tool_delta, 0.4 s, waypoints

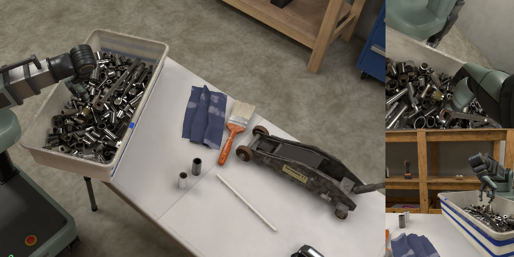R -329 1191 1106, 26 96 -6, -76 24 60, 20, tips 15 22 124, 15 71 125, 7 44 75, -10 40 66. Camera 2061, 4 77 64, 100 -5 0

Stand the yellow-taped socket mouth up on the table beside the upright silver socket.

R501509562483508495501t499500501i500500500m500500500r500499500
